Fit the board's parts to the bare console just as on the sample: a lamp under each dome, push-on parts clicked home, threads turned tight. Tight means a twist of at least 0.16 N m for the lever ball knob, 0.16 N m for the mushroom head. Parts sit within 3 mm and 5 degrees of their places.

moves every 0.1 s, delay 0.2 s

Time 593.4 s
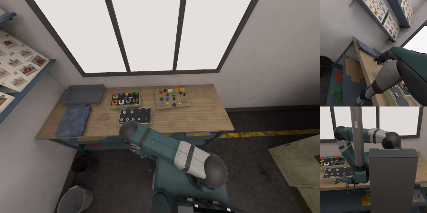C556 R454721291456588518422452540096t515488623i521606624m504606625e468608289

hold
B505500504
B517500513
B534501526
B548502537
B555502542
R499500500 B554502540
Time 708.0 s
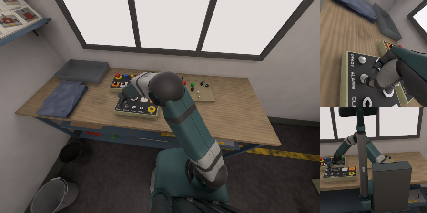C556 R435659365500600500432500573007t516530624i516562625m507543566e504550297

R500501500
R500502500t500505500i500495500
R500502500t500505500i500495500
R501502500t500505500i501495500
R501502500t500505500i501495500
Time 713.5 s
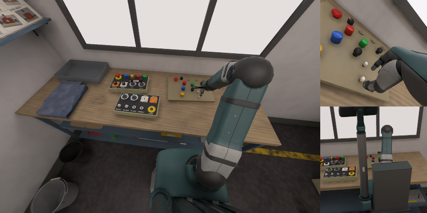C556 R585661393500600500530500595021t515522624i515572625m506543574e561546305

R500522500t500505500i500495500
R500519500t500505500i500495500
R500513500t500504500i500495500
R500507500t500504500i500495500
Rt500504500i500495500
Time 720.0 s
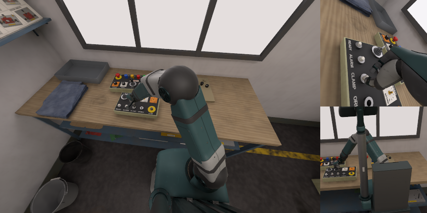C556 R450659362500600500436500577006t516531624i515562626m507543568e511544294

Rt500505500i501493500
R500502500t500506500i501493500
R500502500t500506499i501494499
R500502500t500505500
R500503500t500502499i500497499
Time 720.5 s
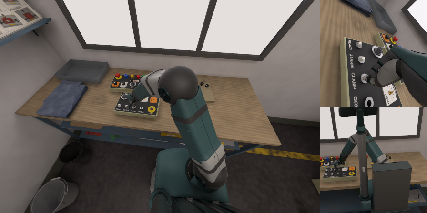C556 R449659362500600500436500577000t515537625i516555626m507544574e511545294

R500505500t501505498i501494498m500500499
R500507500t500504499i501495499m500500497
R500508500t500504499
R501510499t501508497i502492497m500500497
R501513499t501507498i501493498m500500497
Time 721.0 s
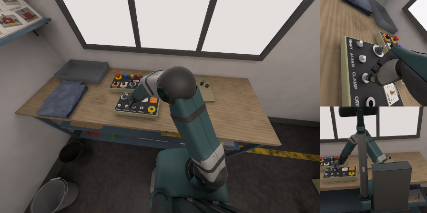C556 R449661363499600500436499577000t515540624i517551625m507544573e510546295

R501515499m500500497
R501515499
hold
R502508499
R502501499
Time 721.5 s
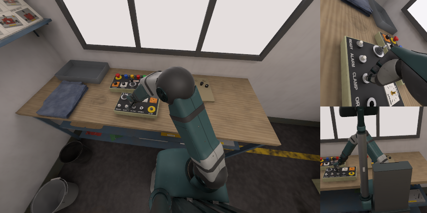C556 R448662363499600501436498577000t515539625i517550625m507544569e509546297

R501494500
R501488500
R501489500t501508497i501493497
Rt501509497i501492497m500500499
Rt501510497i502491497m500500498
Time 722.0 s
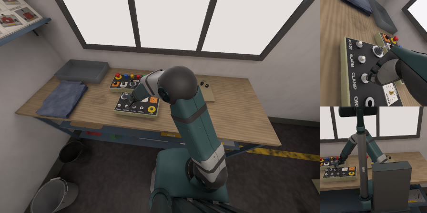C556 R449658362500600500436500577000t515540624i517550625m507544569e511544294

Rt501511496i502489496m500500498
R501499500m500500498
R506494502500501500500t501504498i500497498m500500501
R513490505500503500500t501491500i499511501m500500505
R525491508500505500500t500482500i498522500m500499507
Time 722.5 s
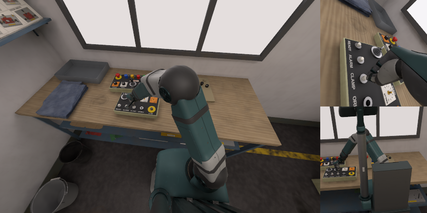C556 R450658362500600500436500577000t515540624i517550625m507544566e512543293

R537494512500507500500t500482500m500500506
R549498516500510500500t500488500m500500502
R557500520500512500500m499501501
R562501521500513500500
R563501521500513499500m500500501
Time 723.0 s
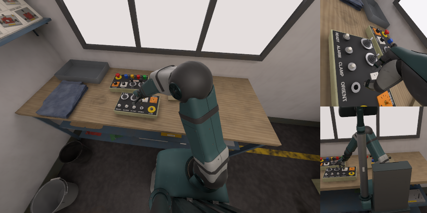C556 R464654367499600500445499583019t515523624i515571625m507543573e519540293

R563500521500513499500
R563500522500514500500
R564501522500514500500
R564501522500514499500
R564501521500513499500
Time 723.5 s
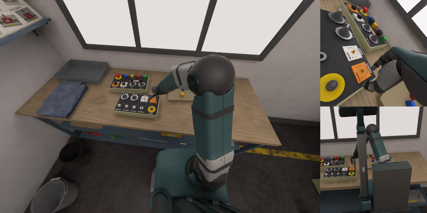C556 R495655377499600500466499594022t515521624i515572625m506543574e530538295

R564501521500513499500
R564501521500513500500
R564501521500513500500
R564500521500513500500
R564500521500513500500
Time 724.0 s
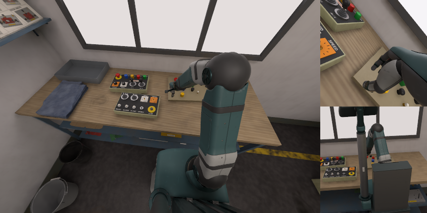C556 R526655387500600500490500599022t515521624i515572625m506543574e540539299

R564501520500512499500
R564501520501511499500
R564501520501511499500
R562501520500511500500
R555504517500509500500
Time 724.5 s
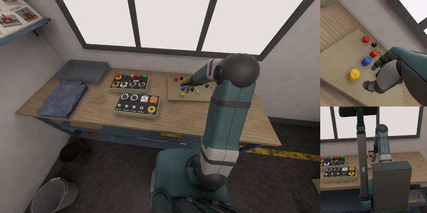C556 R561656399500600500514500599022t515521624i515572625m506543574e553544306

R546507514500507500500
R532512509501505499500
R519515505
R508511502
R503504500500501500500
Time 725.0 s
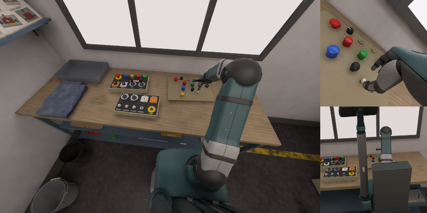C556 R583659406499600500527500596022t515521624i515572625m506543574e561550311

hold
R500500499500500500500
R500502500t500504500i500495500
R500510500
R500518499t500504500i500495500
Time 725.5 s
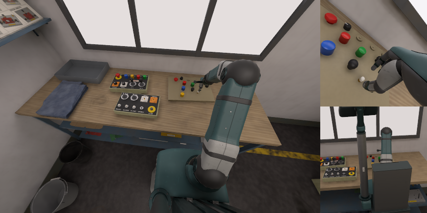C556 R585661406500600500528500596021t515521624i515572625m506543574e562552312

R500521499t500503500i500495500
R500518500t500503500i500495500
R500512500t500503500i500495500
R500507500t500503500i500495500
Rt500503500i501495500
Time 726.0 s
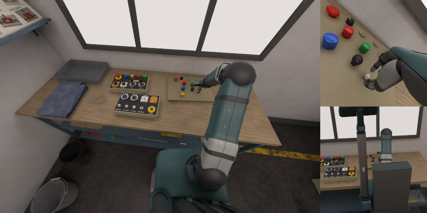C556 R585670406500600500528500596012t515527624i515564625m507543574e563556316

Rt500504500i501495500
Rt500499500i501495500
Ri500495500
Ri500495500
Ri501494499
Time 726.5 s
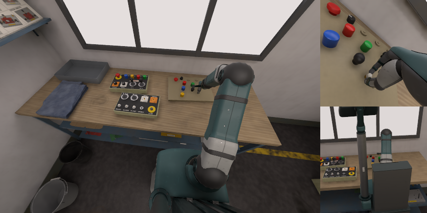C556 R585671406500600500528500596005t516530624i516557626m507543574e563557316

Rt500505499
Rt500510498i501493497m500500497
Rt501514497i501490496
Rm500500497
R500498500i502489496m500500497
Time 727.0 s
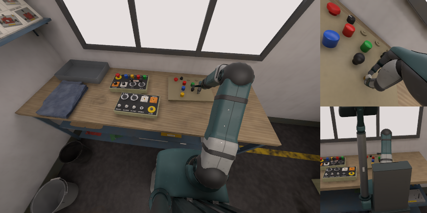C556 R585671406500600500528500596004t515529624i517553625m507543574e563557316

R498490499m500500497
R495482498500499500500i502488495m500500497
R484477494500497500500
R470478489500495500500m500500497
R454484483500493500500
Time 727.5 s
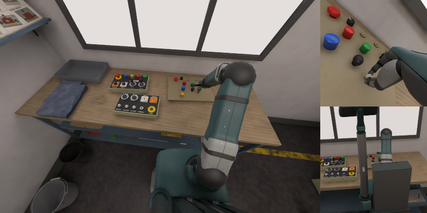C556 R584667406500600500527500596002t515531624i516553625m507544569e562555315

R444490479500490500500
R439494477499489500500i502489496m500500497
R437495477499488500500
R436495477500488501500
R436495477500488501500m500501499
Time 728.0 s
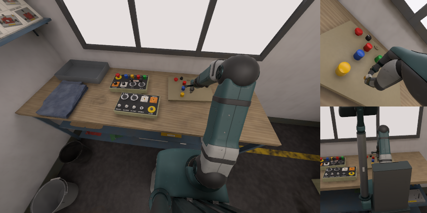C556 R558660396500600500511500599002t515531624i516553625m507544564e550543305

R436496477499487501500
R435496477499486500500
R435495477500486500500
R435495477500486501500
R435495476499486501500
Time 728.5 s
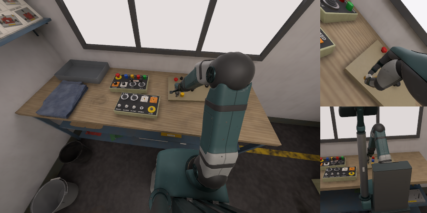C556 R527657384501600500488500599003t515531624i517553625m507545563e539538297

R434495476499486501500
R434496476500485501500
R434495476500485501500
R435495476500485501500
R436496476499486501500
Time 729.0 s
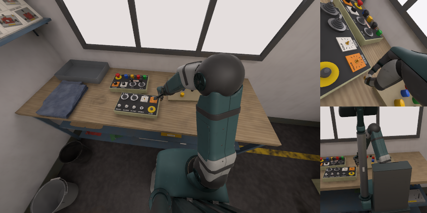C556 R495655373500600501463500593003t515531624i517553625m507545563e529536291

R442499478499488501500
R451502482500490501500
R466509487500493501500
R479514492500496500500
R490511496500498500500
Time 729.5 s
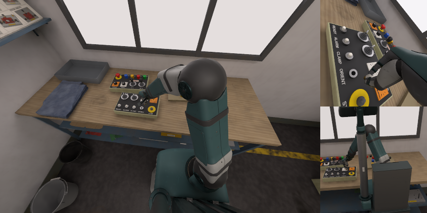C556 R467654363500600500444500583003t515531624i517553625m507545563e520538290

R496504498
hold
hold
R500504500498501500500
R500507500497502499500t503512497
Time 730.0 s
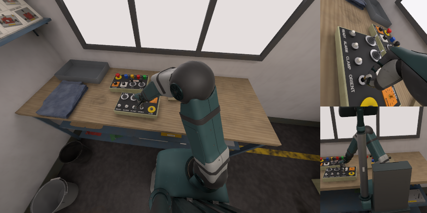C556 R464658361500600500442500582003t515531624i517553625m507545563e518540291

R501509501
R501509501499501500500
R500509500
R500508499
R500506500
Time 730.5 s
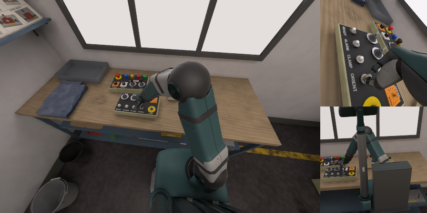C556 R464661361500600497444503583003t516531624i517553626m507545563e517541293

hold
Rt501511497
hold
Rt500508498i501491497
R500499499t500503499i500497499
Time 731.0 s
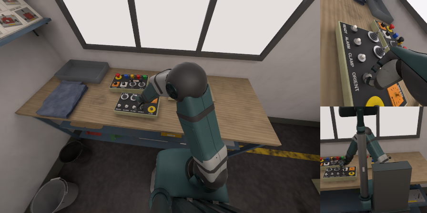C556 R464663361500600497444503583003t516531624i517553626m507545563e516543295

R500498499t500499500i500501500
R500496500t501497500i500503500
R500494500t501496500i500504500
R501490498501499500500
R502489496503498501500t500499500i499506500m500500502
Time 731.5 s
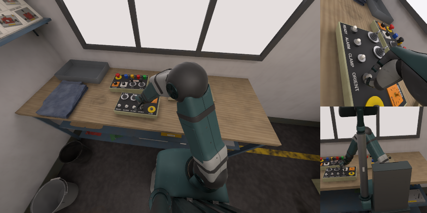C556 R464663361500600497444503583006t516529624i516555626m507545563e516542294

R501492496t499504500m500499505
R500497498501499500500t499504500m500499504
R500500500t499503500m500499507
Ri500501500
Rt499505500i500494500m499500506
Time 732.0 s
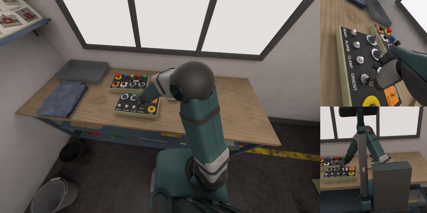C556 R464659360500600500442500582008t516530624i515562626m507544567e518540291

R500501500
R500502500i501493500
R500502500t500504500i501493499
R500502500t500504500i501494499
R500502500t500504500
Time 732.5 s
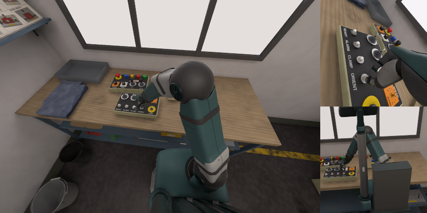C556 R464659360500600500442500582000t515535624i516556626m506543574e517540292

R500503500t500504500i500498500
R501505500t500505500
R501507500t500501500i500499500
R500508500t501506498i501493498m500500499
R500510499t501508497i501492497m501500497
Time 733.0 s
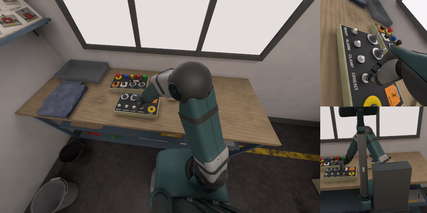C556 R464661360500600500442500582000t515540625i516552626m506543574e517541293

R501512499
R501514499m500500497
R501515499m500500497
R501514499
R502507499
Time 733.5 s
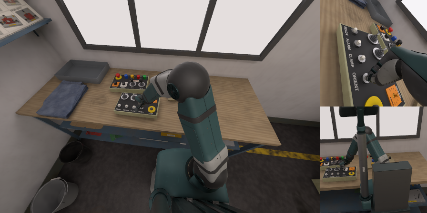C556 R464662361499600501442499582000t515539624i517550625m507543571e516542294

R502500499
R501493499
R501488499m500500499
R500489500t501507498i501493498
Rt501509497i501491497m500501498
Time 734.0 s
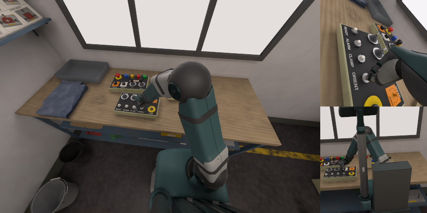C556 R464660360500600500442500582000t515541624i517550625m506543569e517541292

Ri502490496m500501498
Rt502511496i502489496m500501498
R501499500i502489496m500500498
R506494503500501500500t501502499i500499499m500499501
R513490508500503500500t501484501i499518502m500499505
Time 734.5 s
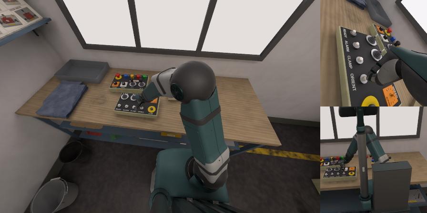C556 R464658360500600500442500582000t514541624i517550625m506545566e518539291

R524490515500506500500t501472500i498530502m500499508
R534495522500509500500t500473500i498532500m500500506
R545498529500511500500t500483499m500500504
R553500533500513500500
R557500535500514500500i500503499
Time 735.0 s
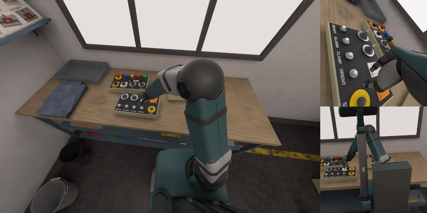C556 R475654367500600500451500587031t515514625i515577627m506543573e524538292

R558501536500514500500t500499500
R558501537501513500500
R559501536501513500500
R559501536500513500500
R559500536500513499500
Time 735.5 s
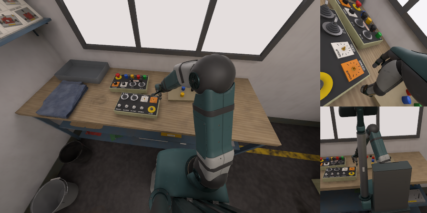C556 R500655383499600500471500596037t515511624i515583625m506543574e531539297

R559500536500512499500
R559501535500511499500
R559501535501511500500
R559501536501511500500
R558501535500510500500
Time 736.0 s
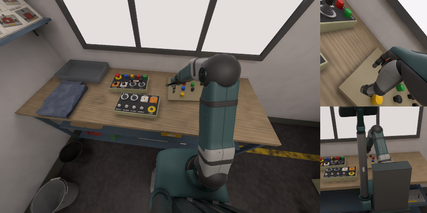C556 R532655403500600499494500600038t515510624i515583625m506543574e543546308

R558501535500510500500
R558501535501509500500
R557501534501508499500
R550503530501507499500
R542507525501506500500
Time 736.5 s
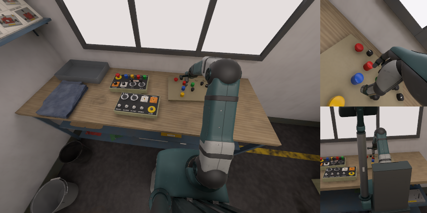C556 R558655419499600500511501599038t515510624i515583625m506543574e552554316

R529512516501504500500
R517515509
R507511504
R502505501500500500500
hold
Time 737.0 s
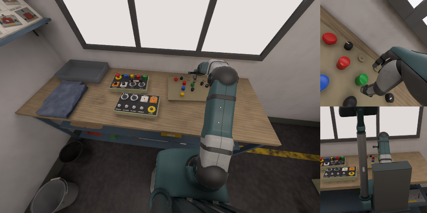C556 R577661430500600500520500598038t515510624i515583625m506543574e560567325

hold
R500509500t500506500i500495500
R500518500
R500522500i500495500
R500519500t500504500i500495500
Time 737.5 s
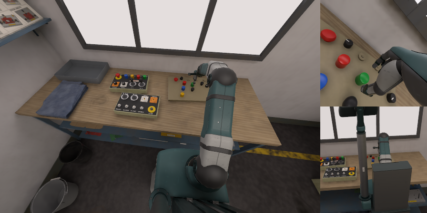C556 R577663430500600500520500598034t515513624i515580625m506543574e560568325

R500513500t500503500i500495500
R500506500t500503500i500495500
Rt500504500i500495500
Rt500504500i500495500
Rt500504500i500495500
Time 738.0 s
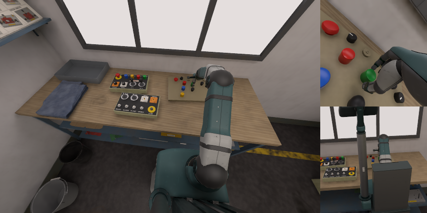C556 R577670430500600500520500598024t515519624i515572625m506543574e560572327

Rt500504500i500495500
Rt500504500i500495500
Rt501500500i500499500
Rt501505499i501495499m500500499
R500501500t501511498i502489497m500500497
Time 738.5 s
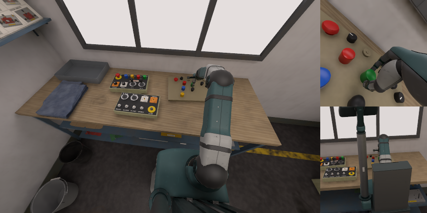C556 R577670430500600500520500598018t515523625i515568626m507543574e560572327

Rt501514497i502486496
Rm500500497
Rt500515496i501486496m500500497
Rm500500497
Rt501514497m500500497
Rm500500497
hold
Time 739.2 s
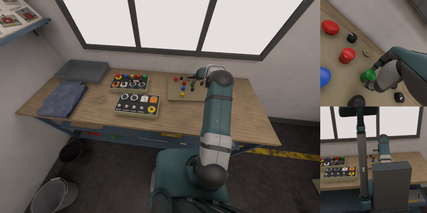C556 R577670430500600500520500598015t515524624i515566625m507543569e560572327

R500500499m500500497
hold
hold
Rm500501498
hold
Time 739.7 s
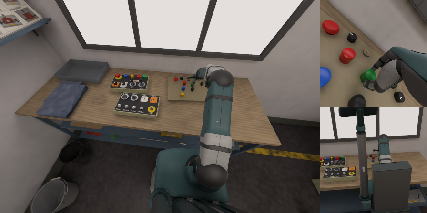C556 R577670430500600500520500598016t515524624i515566625m507543565e560572327

R500495500
R499485500
R493475498500499500500
R483469493500498500500
R468472486500495500500
R452479480500493500500
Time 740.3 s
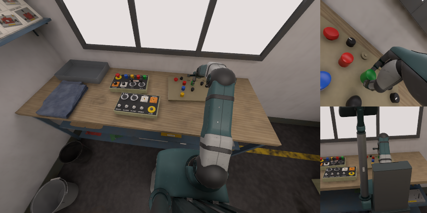C556 R574662429500600500519500598016t515524624i515566625m507544563e558566324

R441488476500491500500
R437493475500490500500
R436495474499489500500
R436495474499489500500
R435495474499489500500
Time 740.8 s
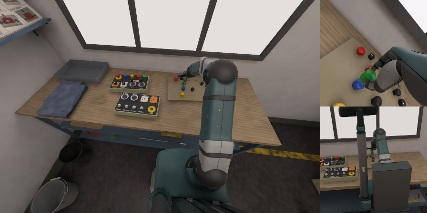C556 R546655417500600501503499600016t515524624i515566625m507544563e547553315

R435495475500489500500
R435495474500488500500
R435495474500488500500
R435495474499488501500
R435495474499488501500
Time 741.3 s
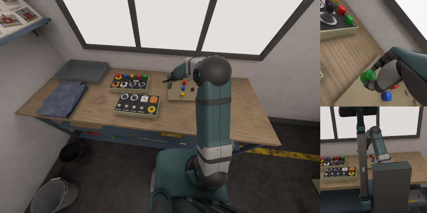C556 R517653405500600501484499599016t515524624i515566625m507544563e537547309

R435495474499487500500
R435495473500487500500
R434495473500487501500
R434495473500488501500
R435495473500488501500
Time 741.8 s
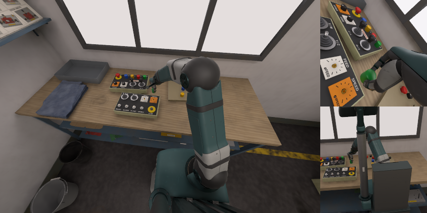C556 R481650391500600500460500592016t515524624i515566625m507544563e524544302

R435495474500488500500
R435495473500488500500
R435495473500488500500
R436495472500488500500
R436495473500489500500
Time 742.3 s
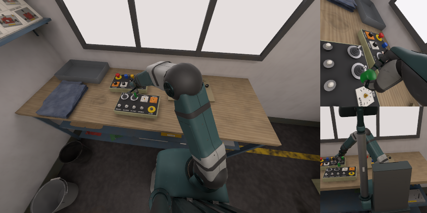C556 R448647378500600500441500581016t515524624i515566625m507544563e512546298

R441501475500490500500
R449508478500492501500
R464515484500494501500
R481520491
R493518496t500514496m500501499
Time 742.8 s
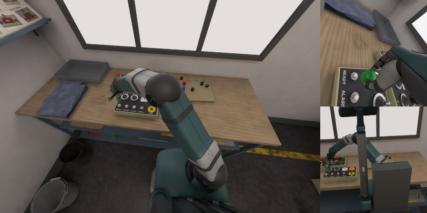C556 R421650367500600500428500570016t515524624i515566625m507544563e500553297

R498510498
hold
hold
hold
R500507501
R501513502500501501500
